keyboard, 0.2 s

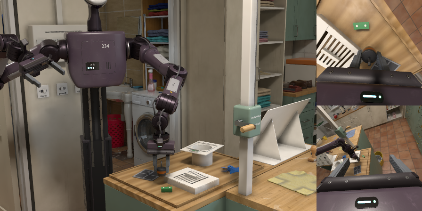R -427 177 1482, 76 48 -44, -61 30 -73, 110. L 2 573 1504, 0 100 0, -99 0 14, 39. Base. Camera 648, 0 20 98, 100 2 0

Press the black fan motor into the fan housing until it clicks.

R> d1 L> d21 r30 w26 q5 x38
